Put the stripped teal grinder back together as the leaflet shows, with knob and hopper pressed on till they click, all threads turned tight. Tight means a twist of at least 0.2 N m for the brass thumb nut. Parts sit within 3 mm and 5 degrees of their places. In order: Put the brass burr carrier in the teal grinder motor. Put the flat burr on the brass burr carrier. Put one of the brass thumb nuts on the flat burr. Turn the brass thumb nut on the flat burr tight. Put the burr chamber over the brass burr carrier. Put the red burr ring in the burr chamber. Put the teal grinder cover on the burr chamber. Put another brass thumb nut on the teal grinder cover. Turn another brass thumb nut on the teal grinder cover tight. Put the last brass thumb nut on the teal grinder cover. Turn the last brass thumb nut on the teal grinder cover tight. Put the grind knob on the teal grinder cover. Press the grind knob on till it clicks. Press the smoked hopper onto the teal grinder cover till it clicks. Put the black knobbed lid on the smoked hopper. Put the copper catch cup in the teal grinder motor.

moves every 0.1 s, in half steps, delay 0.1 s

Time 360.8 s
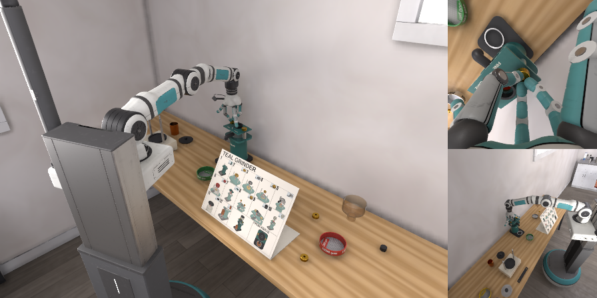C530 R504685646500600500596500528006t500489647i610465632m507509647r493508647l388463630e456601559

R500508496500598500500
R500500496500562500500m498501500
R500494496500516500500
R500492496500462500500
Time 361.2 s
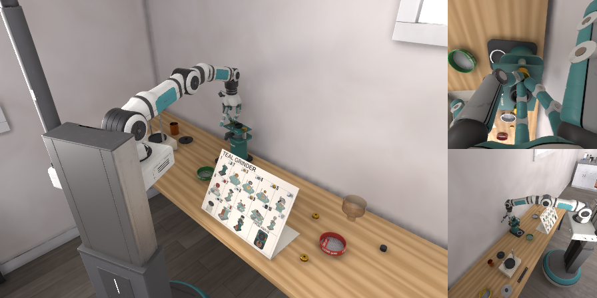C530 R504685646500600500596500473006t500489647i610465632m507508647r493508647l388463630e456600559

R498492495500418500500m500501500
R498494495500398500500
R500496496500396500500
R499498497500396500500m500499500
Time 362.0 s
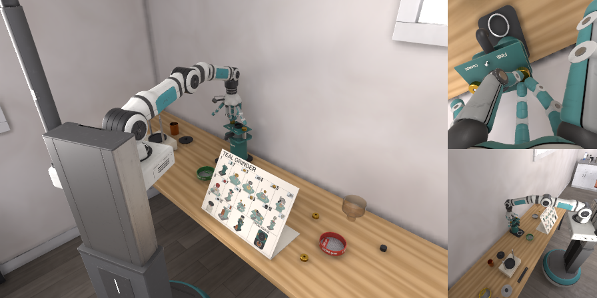C530 R504684646500600500545500589007t500489647i610465632m507509647r493509647l388463630e456599559

R499498497500396500500
R499504497500424500500
R500514496500478500500
R500514496500532500500
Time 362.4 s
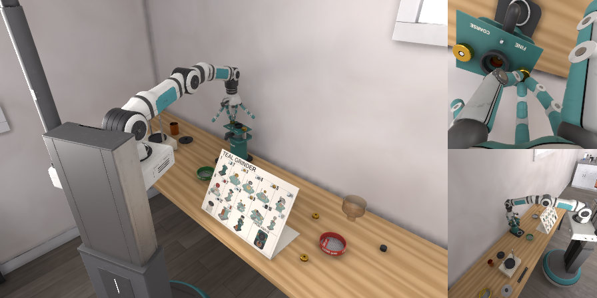C530 R504684646500600500486500599007t500489647i610465632m507509647r493509647l388463630e456600559

R500512496500576500500m499501500
R500512496500600500500
R500510496500606500500m498501500
R500510496499606502500
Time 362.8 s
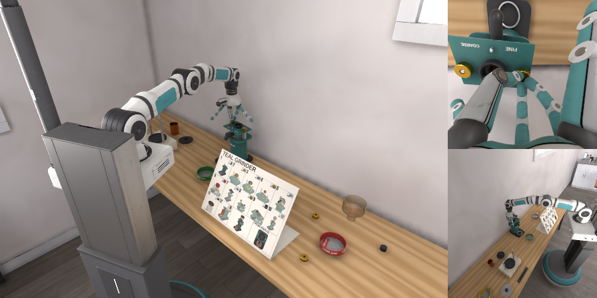C530 R504685646500600500530500595006t500489647i610465632m508508647r493509647l388463630e456601559

R500510496499606502500
R500510496500608500500m498502500
R500510496500608500500r501501500
R500510496500608500500m497502500
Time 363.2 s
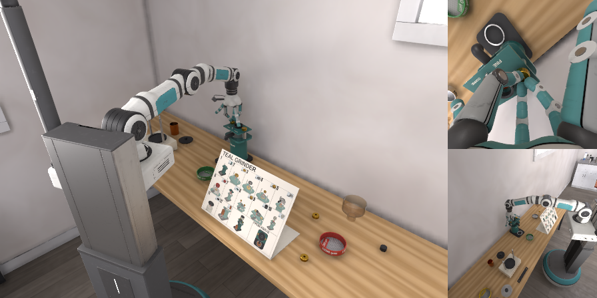C530 R504685646500600500593500538006t500489647i610465632m507508647r493509647l388463630e456601559

R500510496499606502500
R500506496499584502500
R500496496500542500500
R500492496500490500500t500499500r502500500
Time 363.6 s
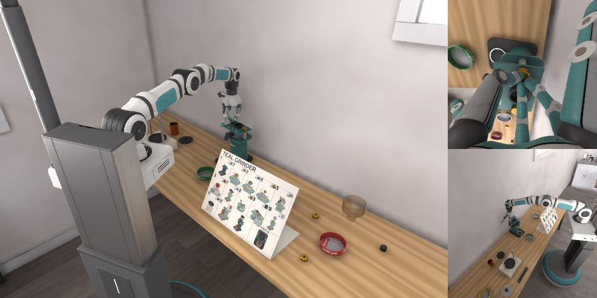C530 R504685646499600500597501477006t500489647i610465632m507509646r493509646l388463630e456601559

R500492496500438500500m499501500r501500500
R500494496500406500500
R499496497500396500500m500499500
R499498497502396501500
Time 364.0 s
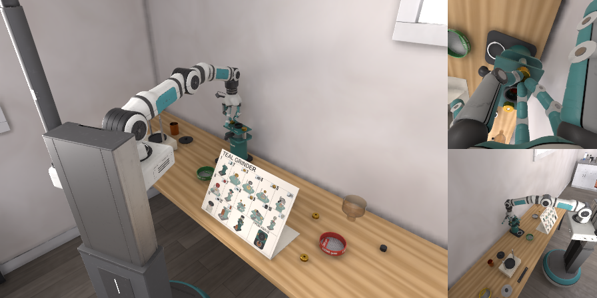C530 R504684646500600500599500512008t500488647i610465632m507510647r493510647l388463630e456600559

R500498496502396501500t500501500
R500496496501394498500
R500498496500394500500
R499498497500396500500
